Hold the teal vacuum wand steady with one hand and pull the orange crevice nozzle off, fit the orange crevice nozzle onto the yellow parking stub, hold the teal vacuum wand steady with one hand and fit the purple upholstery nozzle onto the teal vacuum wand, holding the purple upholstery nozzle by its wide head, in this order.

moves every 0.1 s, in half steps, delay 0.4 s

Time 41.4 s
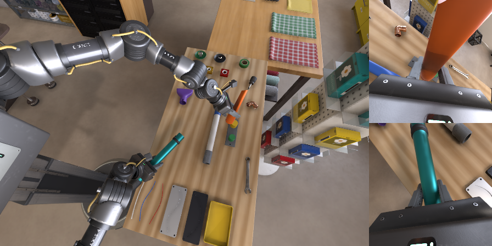C565 R467693291545580539572493431034e426631200 L560676342573567488506476403037e456603374

L506550500504500496500
L500544500
L498530498
hold
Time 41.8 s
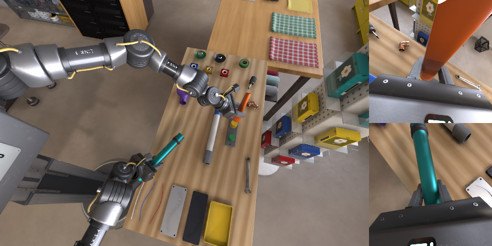C565 R467693291545580539572493431034e426631200 L567677343581558499507490401037e459606368

L498504498
hold
hold
L500504504
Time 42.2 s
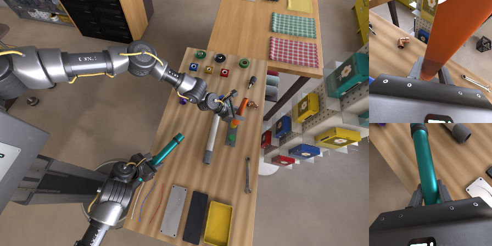C565 R467693291545580539572493431034e426631200 L567686343582558500506490401037e459612364

L500510506
L500514504
L500516500
L500510494
L500506488502500500500
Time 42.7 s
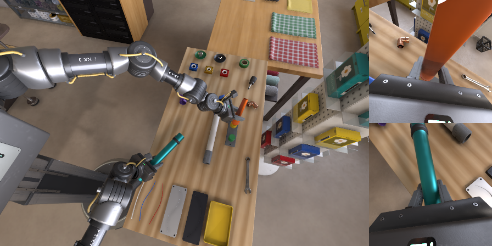C565 R467693291545580539572493431034e426631200 L567686344582557500506490401037e459613363

L500504490508500500500
L500502492512500500500
L500504494510500500500e506494490
L500504496510500500500
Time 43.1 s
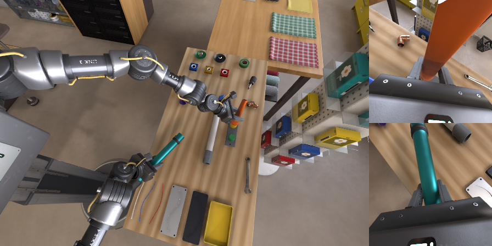C565 R467693291545580539572493431034e426631200 L567689344582558500506490401037e459615361

L500502498
hold
hold
hold
